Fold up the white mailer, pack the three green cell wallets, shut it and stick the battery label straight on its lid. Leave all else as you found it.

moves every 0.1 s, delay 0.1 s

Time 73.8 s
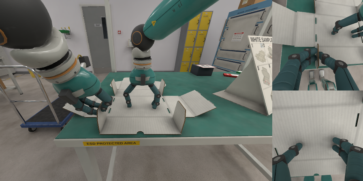C525 R507559331502600500600498501082t500449645i512548646m488548646e556463291 L473546309513587547599488495000t500507645i512493646m488493647e393483273 E500526

L499502503499500499500
Rt500490500 L499502505497500499500
R500518498t500491500 L499503507495500500500
L499502511490500500500
Rt500492501 L498501515484500500500e506486507
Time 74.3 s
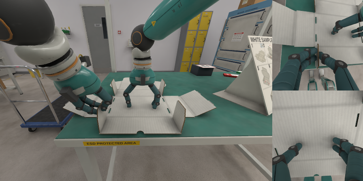C525 R507559331502600501600498501082t500449645i512548646m488549646e556463291 L473546310513590542599487496000t500507645i512493646m488493647e393481274 E500526

Rt500493501 L498501519477500500500
L498502522473500500500
Rt500493501m500501501 L498504525472500500500
Rt500494501 L498506528472500500500
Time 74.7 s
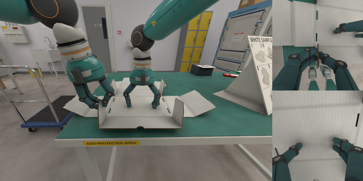C525 R506559331501600501600499501082t500449645i512549646m488549646e556463291 L473544316514599510599486500000t500507645i512493646m488493646e400477279 E500526

L499509528477500500500
Rt500496501i500500501m500500501 L499512526484500500500
Rt500503500i500496500m500496500 L499515523491500500500
Rt500507500i500493500m500493500 L499518521
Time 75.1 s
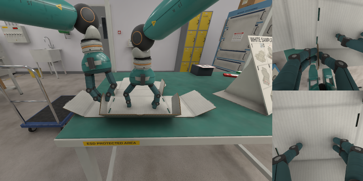C525 R506559331501600501600499501082t500450646i512549647m488549647e556463291 L473545324515597480599486504000t500507645i512492646m488494646e414480285 E500526

Rt500511500i500490500m500490500 L499521518
R502518498i500491500m500490500 L499522515i500519490m500519491
Rt500508501i500494501m500493501 L499521511
Rt500505501i500497501m500496501 L499519507
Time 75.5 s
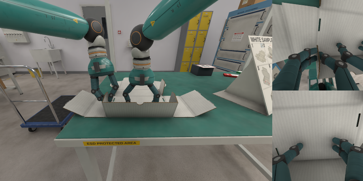C525 R506559331502600501600498501077t500452645i512546646m488547646e556463291 L473551331515596478599486504000t500507645i512492646m488494645e420483286 E500526

Rt500504501i500498501m500498501 L499515504
Rt500503501i500499500m500499500 Lm500518493
Rt500502501 L500509501
Rt500501501i500500501
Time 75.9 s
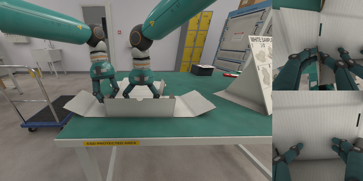C525 R506559331502600501600498501077t500452645i512546646m488547646e556463291 L473553332515597479599486504000t500507645i512492646m488494644e421484286 E500526

Rm500500501 L500501502500500500500
Ri500500501
hold
hold
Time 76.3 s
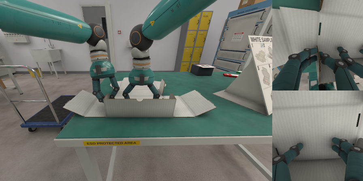C525 R506559331502600501600498501077t500452645i512546647m488547646e556463291 L473552332515596478599486504000t500507645i512492646m488494645e421484287 E500526

L500502502500500500500
hold
hold
hold
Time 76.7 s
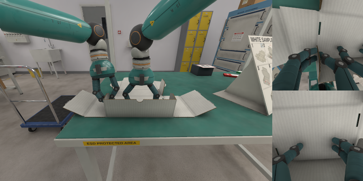C525 R506559331502600501600498501077t500452645i512546647m488547646e556463291 L473552332515596478599486504000t500507645i512492646m488494646e421483287 E500526

Lt500476486m500517493
Ri500501500 Lt500488494i500509496m500508497
R504519498t500500501 Lt500501500i500499500m500501500
Lt500502500i500498500m500499500
Lt500502500i500497500m500497500
Rm500501500 Lt500502499i500496500m500496500
Lt500509499i500491500m500491500
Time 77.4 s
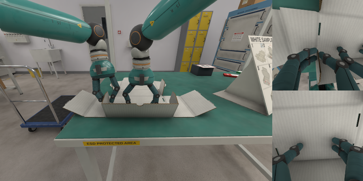C525 R506559331502600501600498501077t500452644i512546646m488547646e556463291 L473552332515596478599486504003t500511646i512490646m488491646e421484286 E500526

Lt500510500m500490501
Lt500507500
hold
Lt500501500
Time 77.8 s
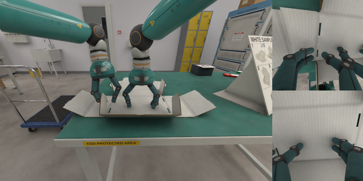C525 R506559331502600501600498501077t500452644i512546646m488547646e556463291 L473552332515596478599486504021t500520645i512482646m488481647e420484286 E500526

Li500499500
L500501502
L499496503501499500500
L498489505
L496475508502500500500
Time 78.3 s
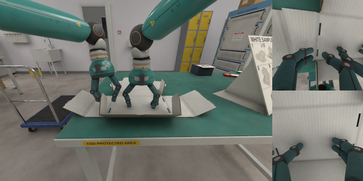C525 R506559331502600501600498501077t500452644i512546646m488547646e556463291 L473550332515597480599486505022t500520645i512481646m488481647e419482286 E500526

L496460511504500500500
L498454517512500500500
L502458526523500501500
L502475537526500500500
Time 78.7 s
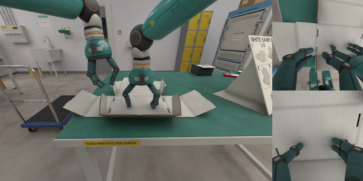C525 R506559331502600501600498501077t500452644i512546646m488547646e556463291 L472531340514599499599486502022t500520645i512481646m488481647e414472286 E500526

L499497549522500500500
L496516551517500500500
L498525545512500500500
L500529533507500500500
